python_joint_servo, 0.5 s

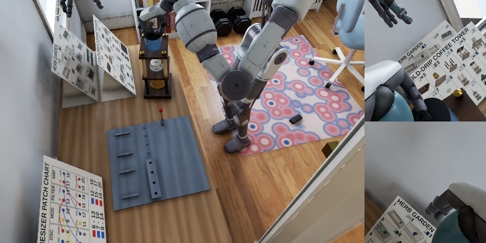R joints 93 45 -71 92 -121 78 -135, 817 -219 463, 0 0 -100, 100 0 0, 119, tips 21 -14 152, 30 130 154, 6 130 155. L joints 63 25 -55 125 36 -97 47, 566 -59 359, 4 -1 -100, -91 42 -4, 7, tips 24 -37 133, 27 -72 135, 9 -56 79. Torso joints 557. Base. Camera 881 1011 1162, -24 -55 -80, -91 41 -1
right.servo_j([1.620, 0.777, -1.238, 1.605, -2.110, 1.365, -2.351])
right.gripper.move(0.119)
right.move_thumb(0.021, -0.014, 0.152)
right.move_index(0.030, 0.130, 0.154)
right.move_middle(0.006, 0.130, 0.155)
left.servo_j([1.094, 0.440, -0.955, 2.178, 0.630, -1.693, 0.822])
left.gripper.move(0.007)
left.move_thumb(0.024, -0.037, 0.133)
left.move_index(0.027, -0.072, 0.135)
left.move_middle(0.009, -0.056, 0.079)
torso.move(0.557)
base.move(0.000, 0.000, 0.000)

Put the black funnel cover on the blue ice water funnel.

left.servo_j([1.087, 0.441, -0.958, 2.178, 0.623, -1.686, 0.822])
left.gripper.move(0.008)
left.move_thumb(0.024, -0.036, 0.133)
left.move_index(0.027, -0.073, 0.135)
